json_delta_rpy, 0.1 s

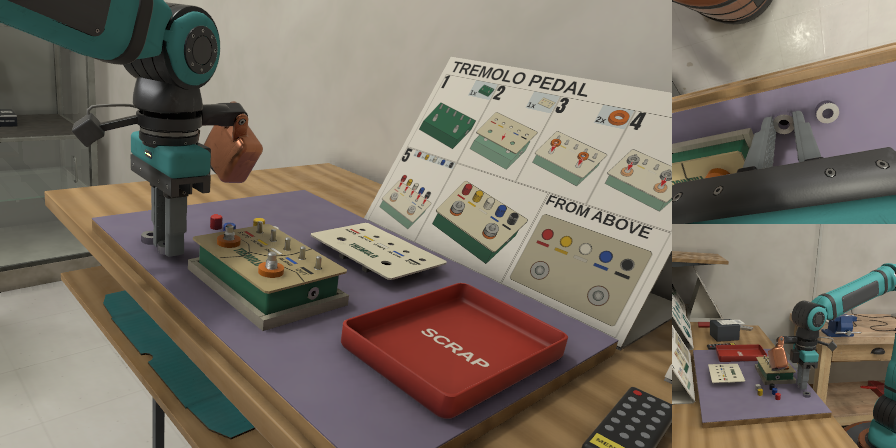R 542 260 38, 0 0 -100, -14 99 0, 22. Camera 354 -377 312, 52 78 -34, 85 -52 11

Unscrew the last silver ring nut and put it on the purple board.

{"arm": {"position": {"x": -0.4, "y": 0.0, "z": -1.2}, "grip": 0.00}}
